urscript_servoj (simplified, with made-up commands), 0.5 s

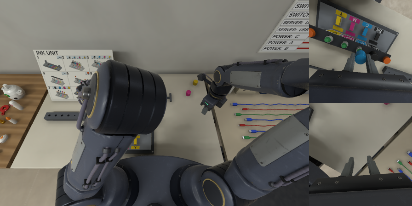R joints -18 17 -22 119 -20 47 -33, 375 -247 972, 0 0 -100, 68 -73 0, 35. L joints -70 52 -87 130 44 50 152, 325 205 953, 0 1 -100, -28 96 1, 28. Torso joints 542. Base. Head 0 57. Camera 42 -1 1546, 54 0 -84, 0 -100 0
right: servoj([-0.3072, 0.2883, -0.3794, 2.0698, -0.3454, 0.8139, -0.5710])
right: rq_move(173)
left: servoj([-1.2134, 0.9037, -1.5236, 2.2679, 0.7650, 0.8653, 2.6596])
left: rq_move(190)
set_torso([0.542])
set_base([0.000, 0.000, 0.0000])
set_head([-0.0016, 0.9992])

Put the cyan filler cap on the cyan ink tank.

right: servoj([-0.3066, 0.2876, -0.3793, 2.0703, -0.3448, 0.8138, -0.5720])
left: servoj([-1.1598, 0.9125, -1.4535, 2.2806, 0.8293, 0.8111, 2.6502])
left: rq_move(255)
set_base([0.000, 0.000, -0.0002])
